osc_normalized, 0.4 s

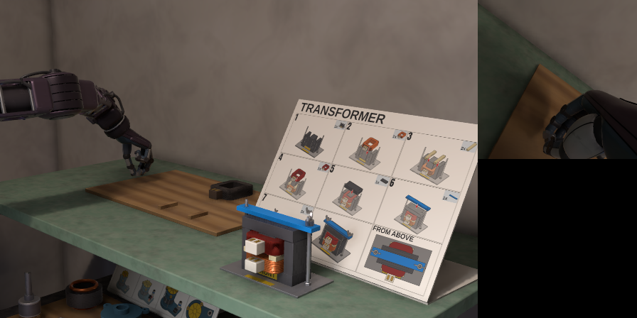R 679 -44 44, 0 0 -100, 97 -24 0, 6, tips 12 30 105, 20 49 106, 6 50 105, -8 33 50, -18 33 45. Base. Camera -346 -1421 454, 69 69 -22, 71 -71 1

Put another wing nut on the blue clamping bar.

[-0.267, 0.045, 0.315, 0.000, 0.000, 0.000, 1.00, -0.003, 0.006, -0.006, 0.000, 0.000, 0.000, 0.000, 0.000, 0.000, 0.000, 0.006, -0.006, -0.002, 0.003, -0.011, 0.000, 0.000, 0.000]
